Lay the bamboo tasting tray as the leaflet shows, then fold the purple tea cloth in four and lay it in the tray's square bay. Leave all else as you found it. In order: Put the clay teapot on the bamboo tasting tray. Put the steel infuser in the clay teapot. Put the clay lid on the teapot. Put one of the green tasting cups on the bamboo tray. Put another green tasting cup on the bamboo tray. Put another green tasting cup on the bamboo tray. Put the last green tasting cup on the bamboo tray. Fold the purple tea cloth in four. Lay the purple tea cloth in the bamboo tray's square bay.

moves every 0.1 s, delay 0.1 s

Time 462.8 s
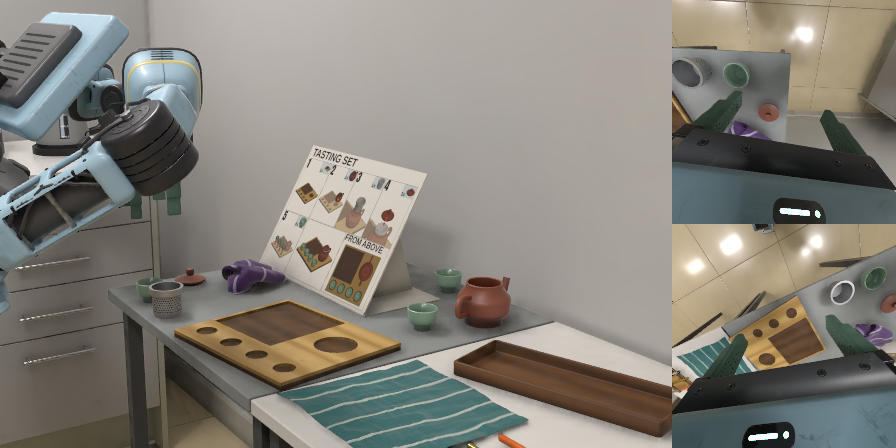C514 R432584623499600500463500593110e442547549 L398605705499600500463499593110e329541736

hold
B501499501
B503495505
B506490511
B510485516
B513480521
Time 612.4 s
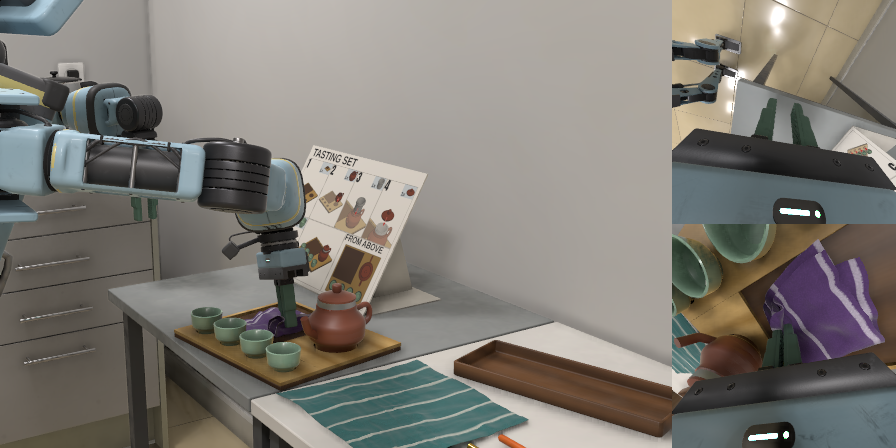C514 R480638631512596476456526586002e466561571 L402612721500600500579500561022e335560761

hold
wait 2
R504500502
R507499503500500500519
R505499503
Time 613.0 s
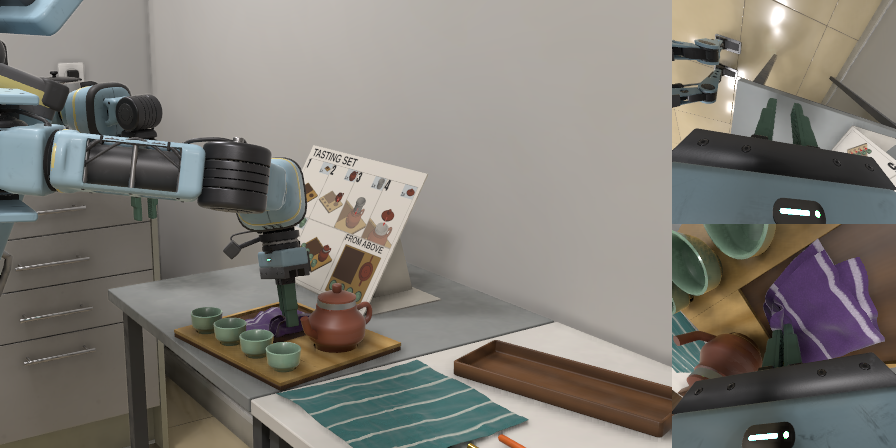C514 R481638631512596477456526586004e466561571 L402612721500600500579500561022e335560761

R502499501
R500499500
R500497500
R500492500
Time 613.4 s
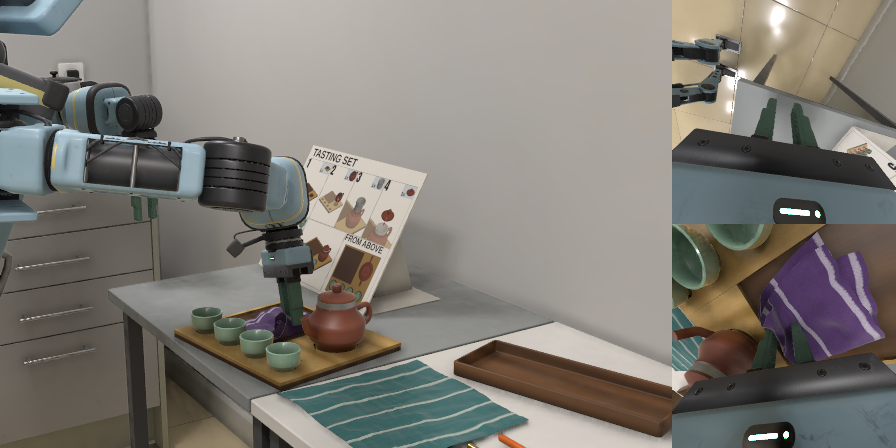C514 R482638632512596476456526586021e466561572 L402612721500600500579500561022e335560761

R500486500
R501481502
R504479505
R509485511
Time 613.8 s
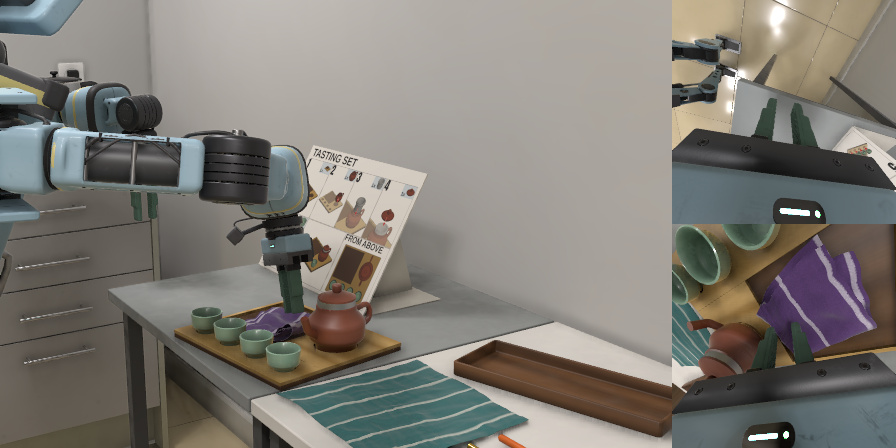C514 R483631632512596477456526586021e466559571 L402612721500600500579500561022e335560761

R514494516
R515504516
R512511513
R507519508
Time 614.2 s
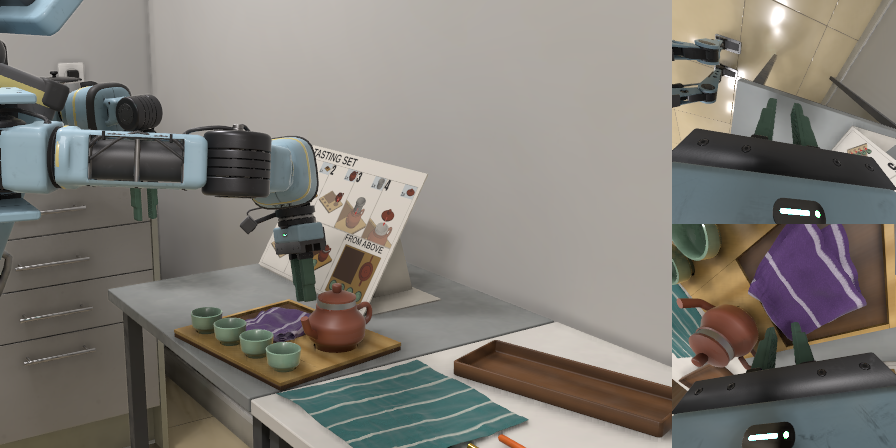C514 R488630639512596476456526586021e466558577 L402612721500600500579500561022e335560761

R503522503
R501520500
R500515500
R500502500
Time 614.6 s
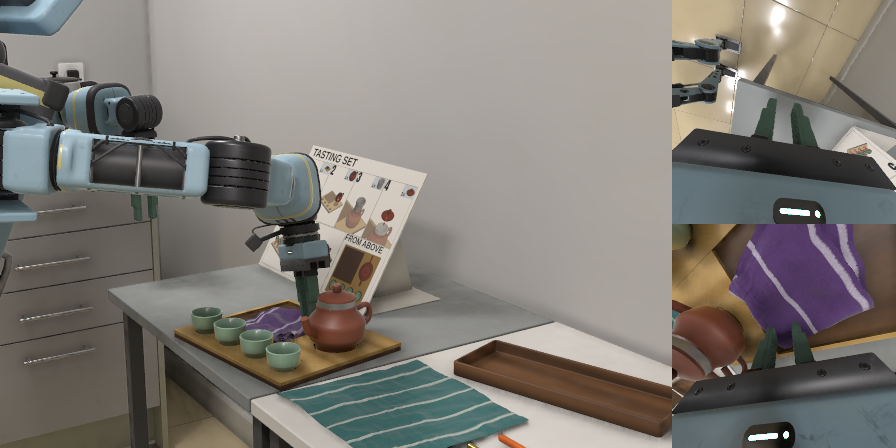C514 R489638640512596476456526586021e466562581 L402612721500600500579500561022e335560761

R499488500
R499474500
R498466500
R493464498502499501500
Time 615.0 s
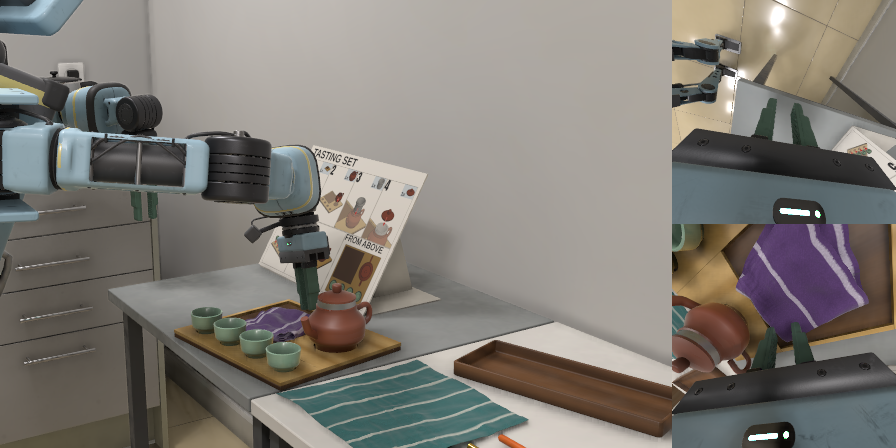C514 R489632640512596477456526586021e466560580 L402612721500600500579500561022e335560761

R486466494503497502500
R474469489505494504500
R463471486507492505500
R457472484508491506500e497486462
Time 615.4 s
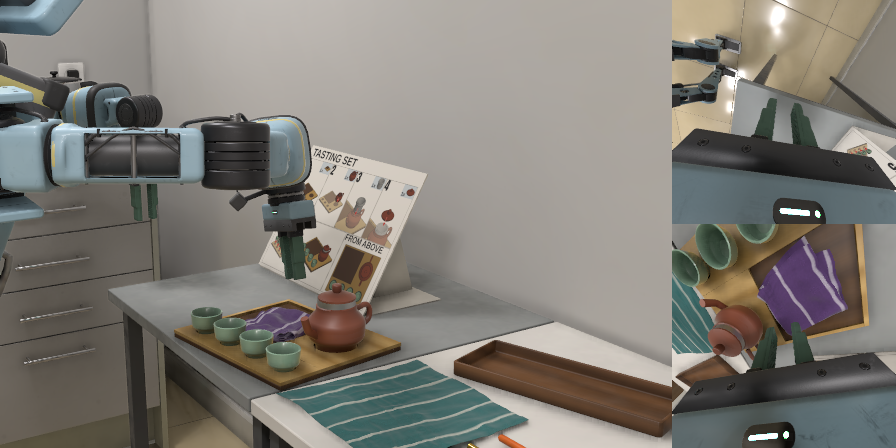C514 R481618637510598483450519584021e467554572 L403612721500600500579500561022e335560761

R456472483508491506500
R458474485507491506500
R463479486506492506500
R473483490505494504500
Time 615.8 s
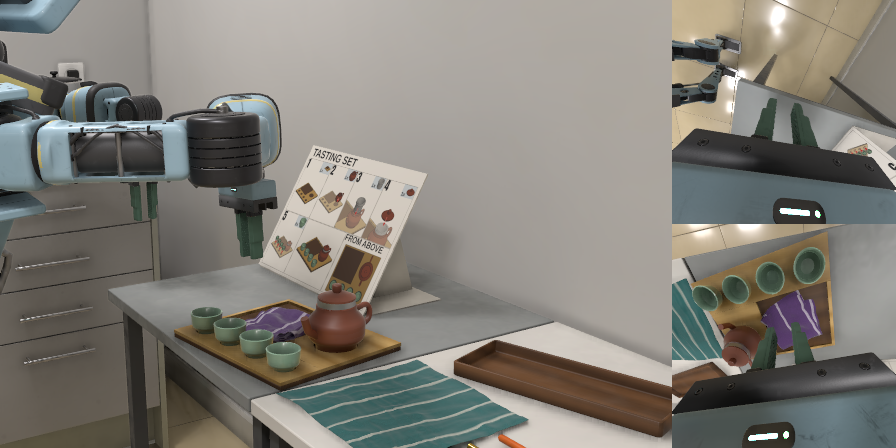C514 R463606630504600495438506578021e465549557 L402612721500600500579500561022e335560761

R482489493504496503500
R490496497
R497499500
hold
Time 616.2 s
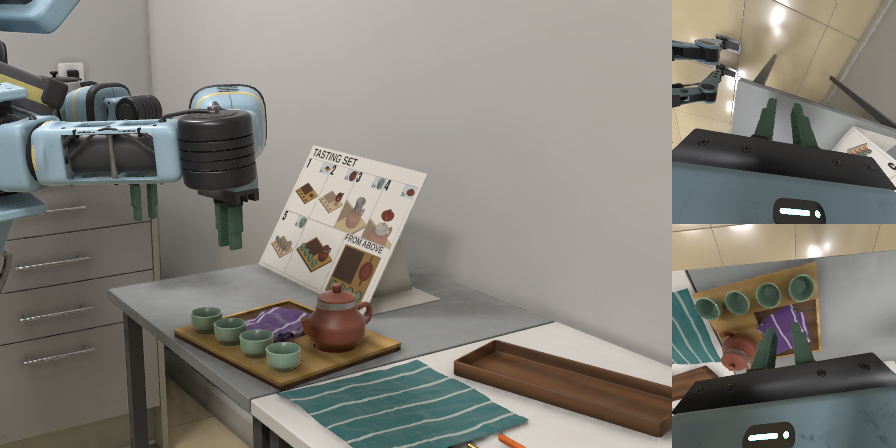C514 R456602627501600500435500576021e463548551 L402612721500600500579500561022e335560761

hold
hold
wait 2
R502505503500507500504
R504510508501515500511
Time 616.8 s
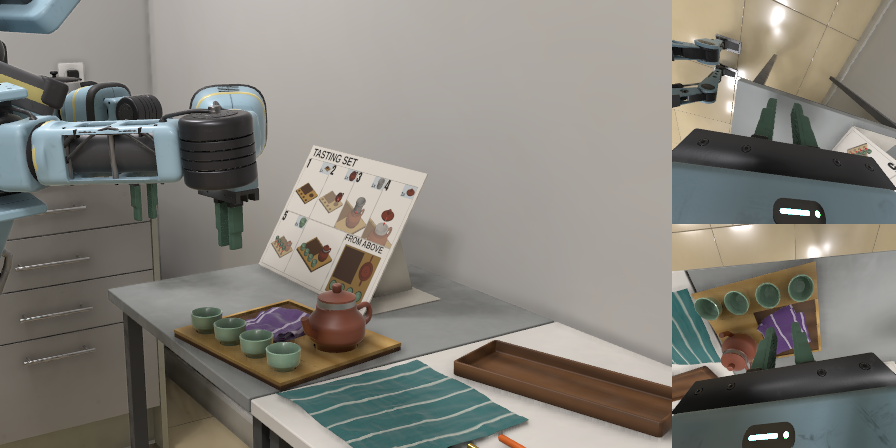C514 R456602628500600500435500576022e463548551 L402612721500600500579500561022e335560761

R506517513501524500500
R507521516502531500507e504506513
R508524518502534500500
R508523518502534499508
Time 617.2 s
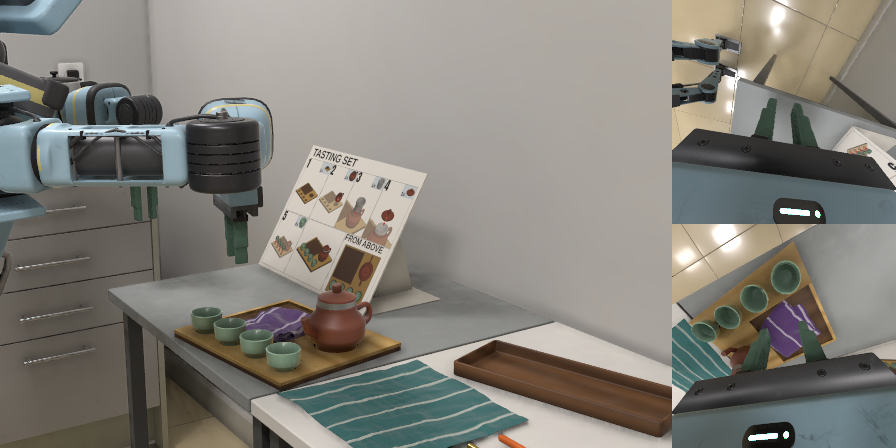C514 R459610633500600501469499595039e465550555 L402612721500600500579500561022e335560761

R508522518502535499500
R508524518502535500507
R509523517502535500500
R509523517503535499507
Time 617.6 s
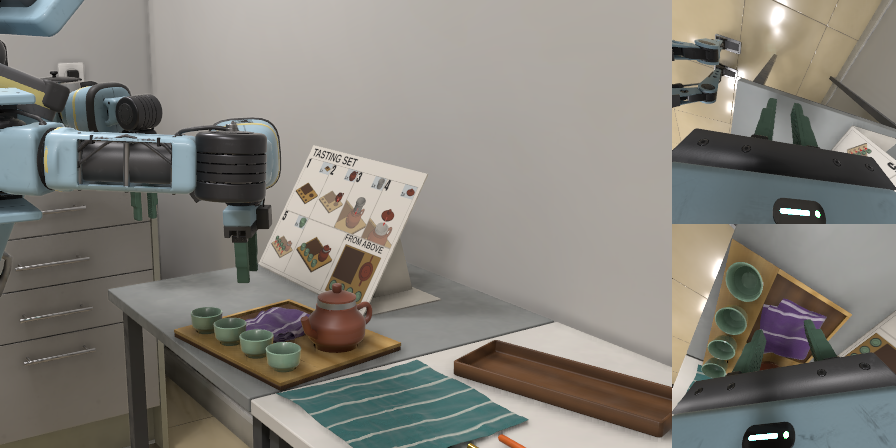C514 R462620641502600503519497598054e466555562 L402612721500600500579500561022e335560761

R508523518503534499500e500511517
R507522517502532500504e500509518
R507518514502527500500
R505514510501520500500
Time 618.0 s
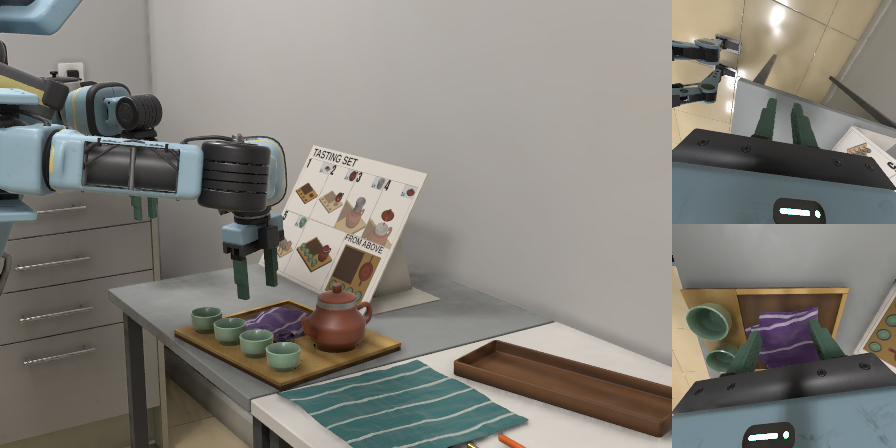C514 R466630648504600504563495577065e466560570 L402612721500600500579500561022e335560761

R503506505501511499500 L500499500
hold
hold
hold
